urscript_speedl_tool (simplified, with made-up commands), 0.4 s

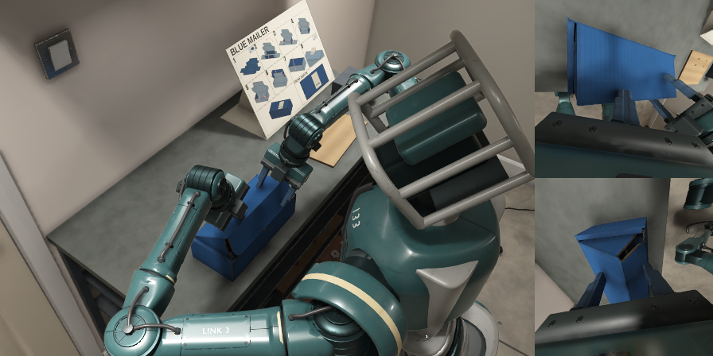R 22 866 822, -33 94 0, 80 28 -53, 66. L -57 830 716, 25 89 39, 50 -46 73, 0. Base. Camera 979, 1 70 71, 100 -1 0

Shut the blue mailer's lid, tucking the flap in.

right: speedl(in_tool([-0.009, -0.012, -0.023, -0.03, 0.00, -0.01]), a=5)
right: rq_move(103)
left: speedl(in_tool([0.000, 0.008, -0.030, 0.01, 0.01, 0.00]), a=5)
left: rq_move(254)
set_base([0.000, -0.001, -0.002])
